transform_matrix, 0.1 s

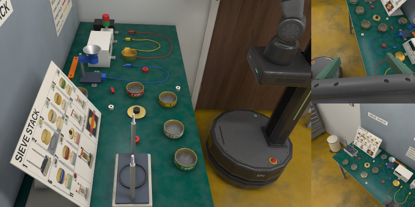R 478 -88 1152, 25 64 -73, 97 -16 19, 110. Base. Camera 745 1174 1602, -4 -73 -68, -100 0 6
matrix: -0.004 0.969 0.248 0.478 0.754 -0.160 0.637 -0.088 0.656 0.190 -0.730 1.152; gripper: 0.110
base: 0.000 0.000 0.000

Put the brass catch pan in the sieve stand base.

matrix: -0.004 0.969 0.247 0.478 0.755 -0.159 0.636 -0.089 0.655 0.189 -0.731 1.152
base: 0.036 0.032 0.003
